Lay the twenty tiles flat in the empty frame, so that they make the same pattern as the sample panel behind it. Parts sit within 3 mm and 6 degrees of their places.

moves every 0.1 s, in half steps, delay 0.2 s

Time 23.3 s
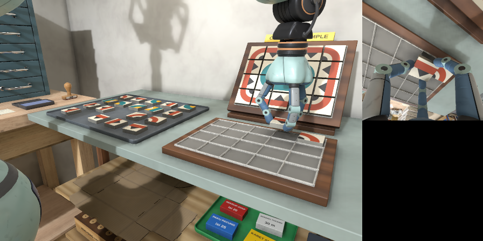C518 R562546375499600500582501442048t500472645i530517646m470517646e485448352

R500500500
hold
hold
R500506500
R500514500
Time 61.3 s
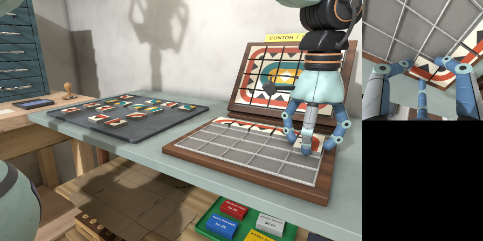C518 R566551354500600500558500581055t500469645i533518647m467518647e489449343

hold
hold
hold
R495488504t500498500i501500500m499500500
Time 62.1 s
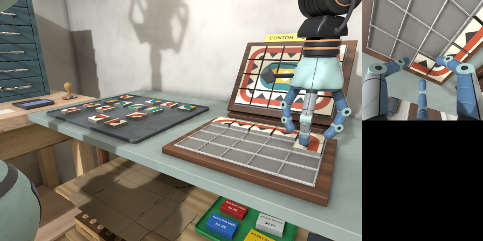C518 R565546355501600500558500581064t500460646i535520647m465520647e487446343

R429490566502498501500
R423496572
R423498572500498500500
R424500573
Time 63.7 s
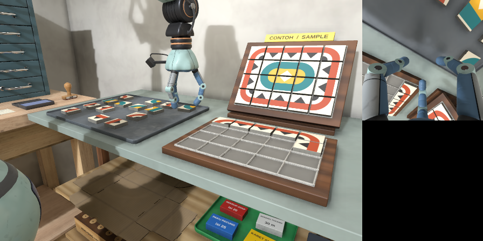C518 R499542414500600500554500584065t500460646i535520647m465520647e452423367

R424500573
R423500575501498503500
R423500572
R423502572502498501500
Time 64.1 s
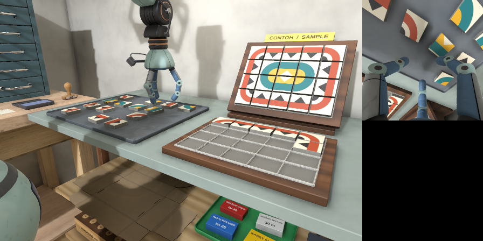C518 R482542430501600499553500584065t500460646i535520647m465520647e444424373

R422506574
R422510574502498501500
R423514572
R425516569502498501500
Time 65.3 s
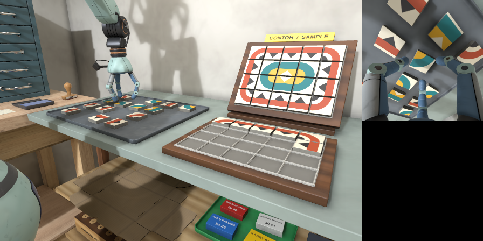C518 R442549465501600499551500586065t500460646i535520647m465520647e428437395

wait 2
R499510497502500501500
R499520497
R499526497
R499524497t500506500i495497500m505497500
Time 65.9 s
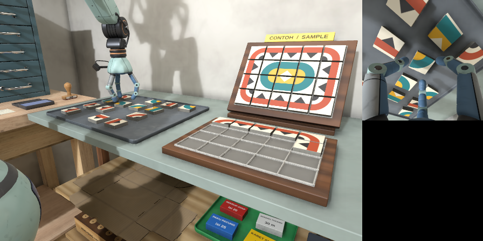C518 R442550465500600500551500586065t500460646i535520647m465520647e428437395

R500518500t500512500i489494500m511494500
R500512500t500512500
Rt500512500i499500500m500501500
Rt500503499i492497498m507497498
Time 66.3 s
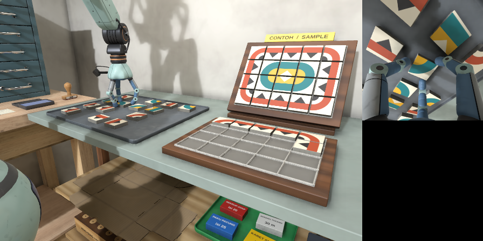C518 R442554465500600500551500586060t500462646i533519647m467519647e429439396

R500504500t500510496i481491493m519490493
Rt500515492i471484486m529483486
Rt500518492i470484485m530484485
Ri471486486
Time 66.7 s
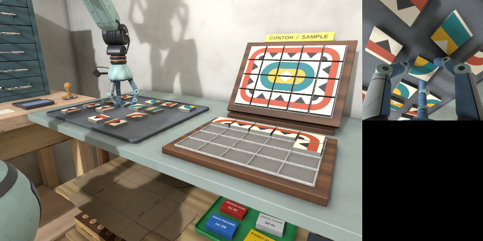C518 R442555465500600500551500586051t500471647i531517647m469518647e429439397

Rt500517493m530487487
Ri471487487
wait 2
R500494500
R500486500
R505468496i470488487m530488487
R511454490
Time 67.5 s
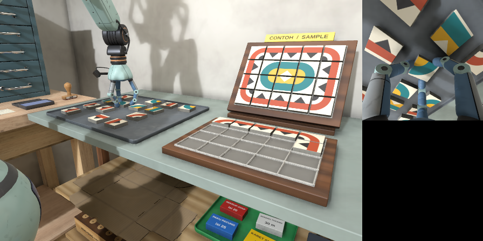C518 R442555465500600500551500586047t500472645i530515646m470515646e429439396

R525450475499502502500
R542458458
R563470440
R574482430500502500500t500516493i469489486
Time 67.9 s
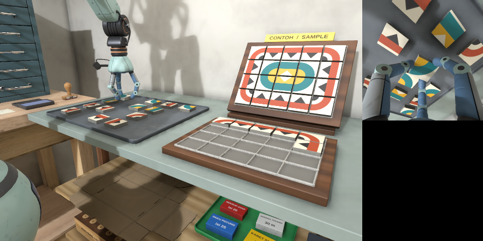C518 R445547462500600500551500586047t500472645i530515646m470516646e429434392

R578490426
R579496424
R581500423498502499500
R581500423t500515494m531489486
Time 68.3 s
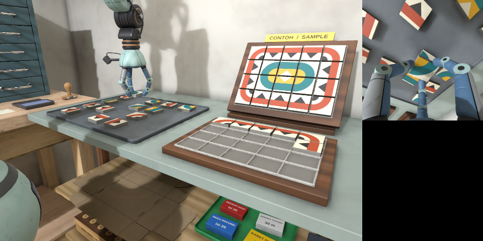C518 R460542448499600501552500585047t500472645i529516646m470516646e435427383

R582500424
R581500423498502499500
R579500424i470489487m531489487
R579500424
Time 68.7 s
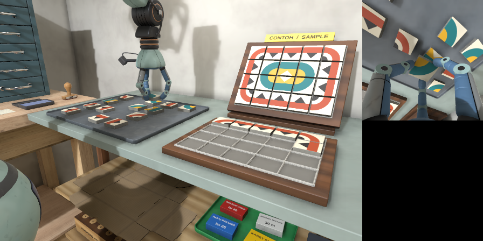C518 R478542432499600500553500585047t500473645i529516646m470516646e442424375

R581500423501502498500
R582500424
R579500424498502499500
R581500423
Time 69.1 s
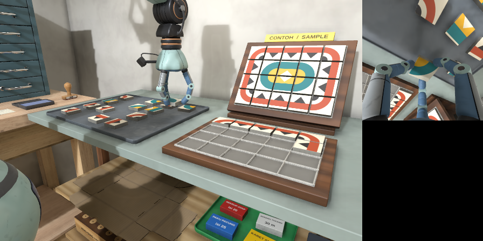C518 R496542416499600501554500584047t500473645i529516646m470516646e449423368

R579498424498502499500
R581500423498502499500
R579502424t500514495i469490486m532489486
R581504423498502499500
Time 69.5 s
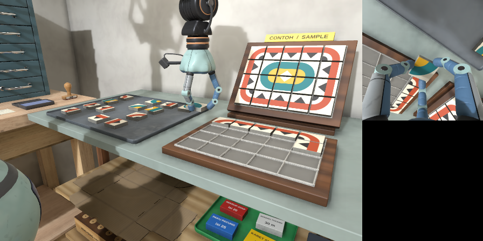C518 R512542401499600501555500583047t500473645i529516646m470516646e457424362

R579506424
R579508424
R576510427499502497500
R574512430
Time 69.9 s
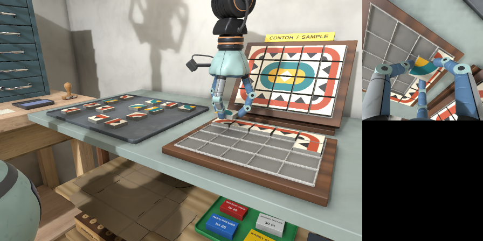C518 R532543383499600500556500583047t500473645i529516646m470516646e467429356

R562512442500502500500
R548512452
R531510469t500513495m532490486
R518506483
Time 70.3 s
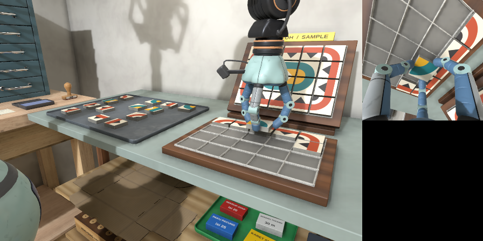C518 R546545370499600500557500582047t500473645i529516646m470516646e477435350

R509502494
R504500498
hold
hold
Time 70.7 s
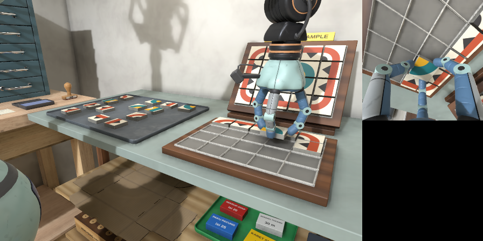C518 R552547364499600500557500582047t500473645i529516646m470517646e480438348

hold
R499506502499502497500t500512495i469491486m532491486
R498514499
R498516499
R500516500t500508497i475492491m525492491
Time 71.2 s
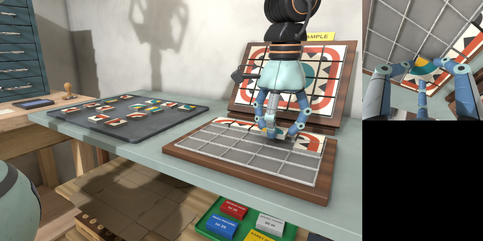C518 R552547364500600500558500582047t500473645i529516646m470517646e480438348

R500512500t500503499i491497498m509497498
R500508500t500499500i501500500m499500500
R500504500t500497500i502502500m497501500
R498500499498500499500t500495500i504502500m496502500
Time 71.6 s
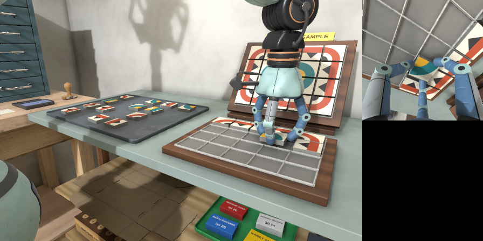C518 R552551364500600500558500581048t500473645i530517647m470517647e481440348

R497490498490500496500t500490501i504503500m496503500
R495482497484500492500t500492501i503502500
R493486489487500494500i500501500m500501500
R493494481i499500500m501499500
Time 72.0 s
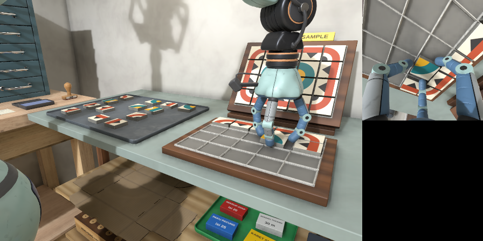C518 R552550364502600497558501581058t500467645i534519647m466519647e480439349

R501500479t500499501
R509500485
R512500488
R512500491
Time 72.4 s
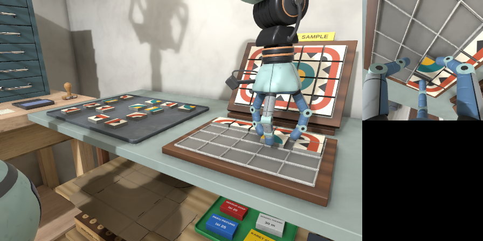C518 R551549360504600492558504581063t500462646i535520647m465520647e478437349

R510500492
R506500494
R504492498
R503486499
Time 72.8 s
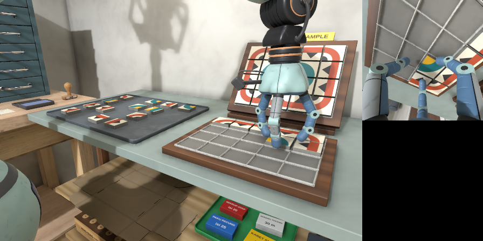C518 R553549358504600492558504581063t500461647i534520647m466519647e480438348

hold
R500496500
hold
hold
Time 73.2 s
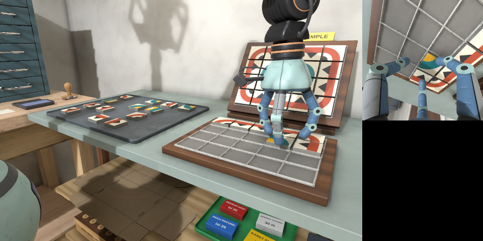C518 R554547358504600492558504581062t500461647i534520647m466519647e479438347

R495492504t500498500i501501500m499501500
R489484510500498500500
R473482525499492502500
R456484541499486502500
R440488559501480503500
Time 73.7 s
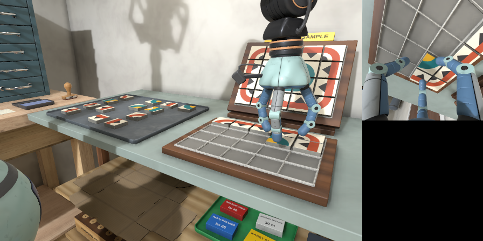C518 R554545358504600492558504581063t500461647i535520647m465520647e478436348

R427492573501476503500
R419496577501474503500
R419500577501472503500
R419500577502472504500
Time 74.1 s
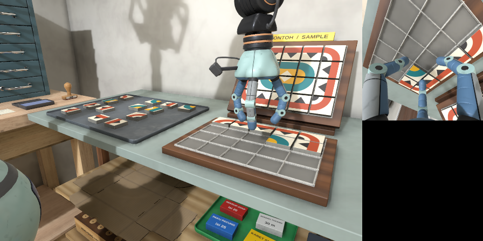C518 R543542368504600492548505588065t500459647i535520647m465520647e470430353

R418500579501474506500
R421500578502474504500
R421502578502474504500
R418500579501474503500
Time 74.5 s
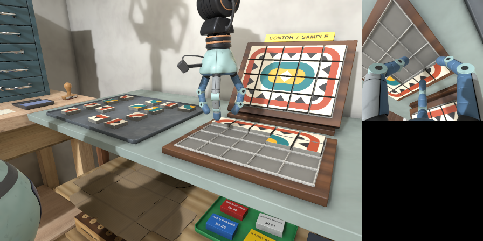C518 R522542387504600493526506596065t500459647i535520647m465520647e460425359

R418500579501474503500
R419500577502474504500
R419500577502474504500
R419500577502474504500
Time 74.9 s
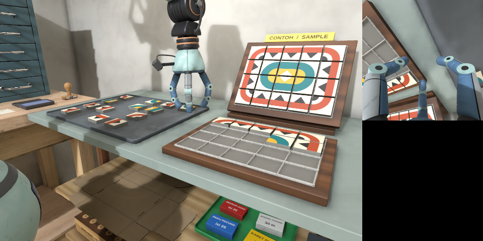C518 R507542402503600494509506599065t500459647i535520647m465520647e452422365

R419500577501472503500
R419500577501472503500
R418500579502474504500
R419500577502474504500
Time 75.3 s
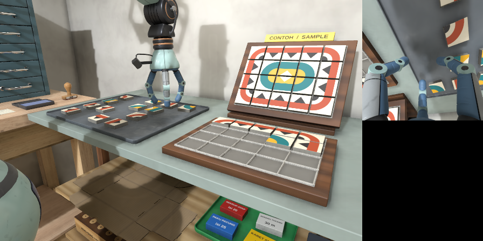C518 R487542420503600495487505599065t500459647i535520647m465520647e445422371

R419500577503474502500
R421500578503474502500
R418500579503474502500
R418502579502474501500
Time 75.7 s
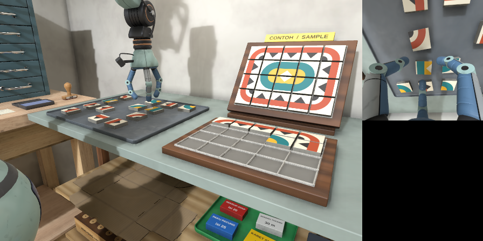C518 R469542437502600497467504594065t500459647i535520647m465520647e438424378

R419506577501474503500
R419510577502472504500
R421512578503472502500
R423514575502474501500
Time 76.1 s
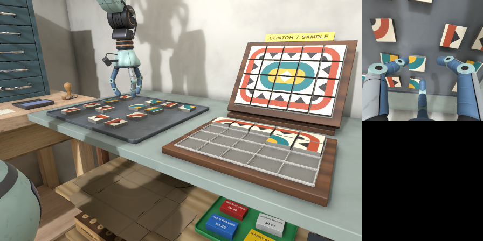C518 R451543454501600498449503586065t500459647i535520647m465520647e431429387

R426518570502476501500
R437518560503480502500
R453516546503484502500
R469514531502490501500
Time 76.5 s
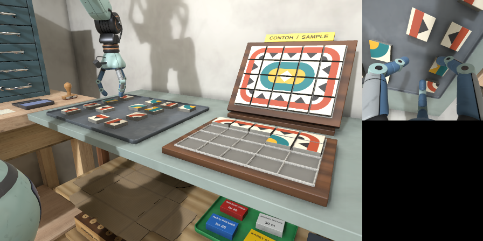C518 R434546470501600499433501574065t500459647i535520647m465520647e424437396

R482510517
R493504507502498501500
R496502502
hold
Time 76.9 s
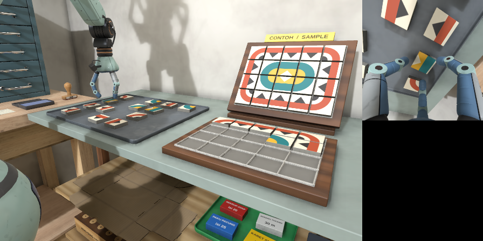C518 R426549477500600500427500569065t500459647i535520647m465520647e420443401

hold
hold
R501510498
R501522498
R501526498
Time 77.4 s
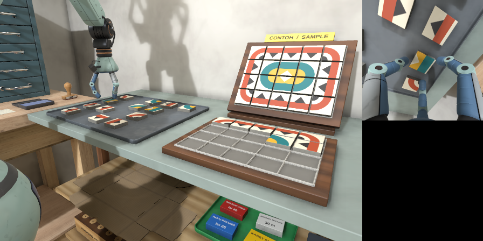C518 R425549477500600500427500568065t500459647i535520647m465520647e420443401

R500524500t500507500i495497500m505497500
R500518500t500513500i490494500m511494500
R500514500t500513500i490494500m511494500
Rt500509500i499499500m501499500
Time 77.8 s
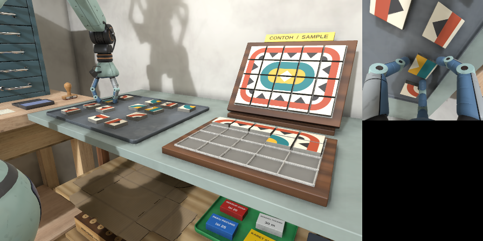C518 R425554477500600500427500568063t500461647i535520647m465520647e420445403

R498504499498500499500t500507497i489494496m511494496
Rt500514493i478488490m522488490
Rt500519490i470484485m530484485
Ri471485487
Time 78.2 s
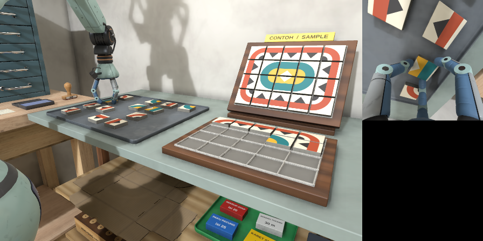C518 R425555477500600500427500568051t500470647i531517647m469517647e420446403

Rt500518493i472487488m528486487
hold
Rt500517493m529487487
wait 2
R500496500
R503488499
R505468496i471487487
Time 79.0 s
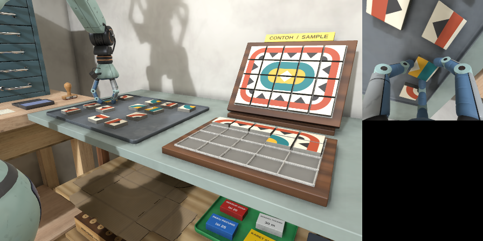C518 R425555477500600500427500568048t500472645i530516646m470516646e420446403

R511452490501504498500
R525450475500510500500
R541458460500516500500
R560470445500522500500i471488487m530488486
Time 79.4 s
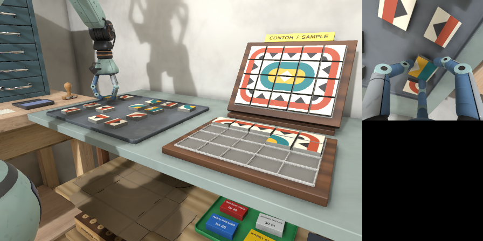C518 R426549476501600500428500569048t500472645i530516646m470516646e421442401

R573480432500526500500
R577490428500528500500
R577496428500528500500
R577500428497528501500
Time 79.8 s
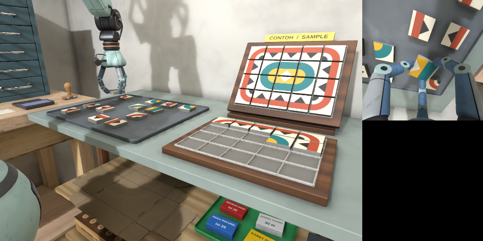C518 R439543465500600500439500579048t500472645i530516646m470516646e426433392

R578500426497528501500i470489487m530488486
R578500426498528499500
R579500424500530500500
R578500426500528500500
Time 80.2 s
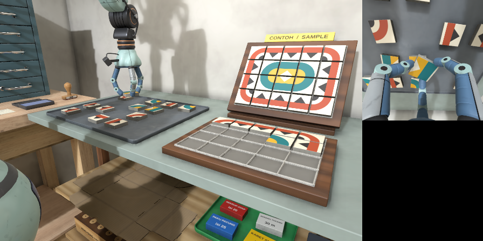C518 R456542449500600500457500590048t500472645i530517646m470516646e433427383

R578500426498528499500t500516494m530489487
R578500426498528499500
R580500427498528499500
R578500426498530499500
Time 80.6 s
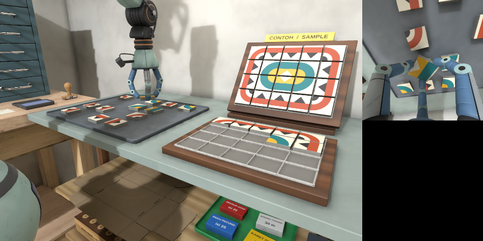C518 R471542435500600500475499597048t500472645i530517646m470516646e440423375

R578500426498530499500
R578498426498528499500
R578500426500528500500
R578500426501528498500t500515494i470489487
